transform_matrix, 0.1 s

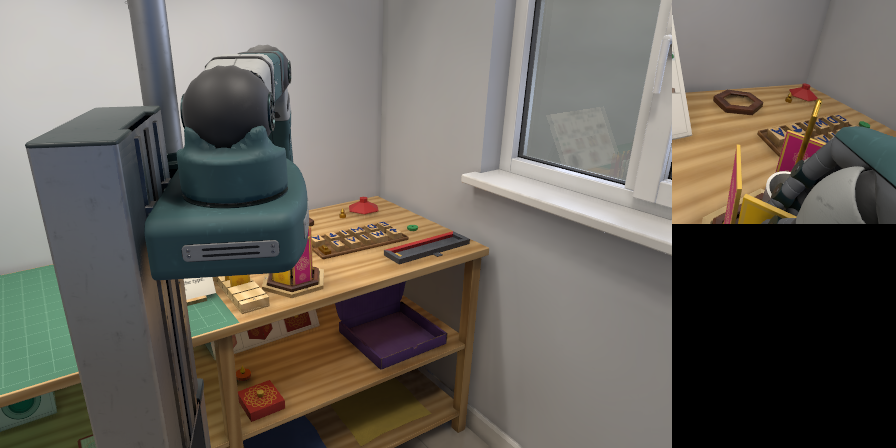R 107 662 148, -33 33 -88, 59 80 8, 0, tips 16 40 124, 21 54 125, 5 54 125. Base. Camera 122 -686 729, 10 93 -37, 99 -11 -1
matrix: -0.731 0.595 -0.335 0.107 0.498 0.800 0.334 0.662 0.467 0.077 -0.881 0.148; gripper: 0.000; thumb: 0.016 0.040 0.124; index: 0.021 0.054 0.125; middle: 0.005 0.054 0.125
base: 0.000 0.000 0.000

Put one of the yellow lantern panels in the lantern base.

matrix: -0.731 0.595 -0.335 0.108 0.499 0.800 0.332 0.663 0.466 0.076 -0.882 0.146; thumb: 0.015 0.039 0.124; index: 0.021 0.055 0.125; middle: 0.005 0.055 0.125
